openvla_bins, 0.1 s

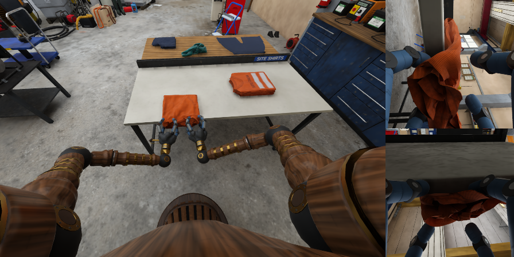R 11 -57 948, -20 -83 52, -69 -26 -68, 83, tips 0 -53 177, 49 0 177, 0 49 177, -49 0 177. L -173 -40 948, 1 -85 53, -71 -38 -60, 84, tips 0 53 178, 50 0 177, 0 -50 177, -50 0 177. Base. Head -5 55. Camera 761, 0 -57 -82

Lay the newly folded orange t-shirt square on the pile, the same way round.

128 128 127 128 128 128 101 128 133 127 120 128 126 128 120 126 136 128 126 128 128 127 128 128 128 101 128 127 128 128 128 128 128 128 128 128 128 128 128 128 128 128 128
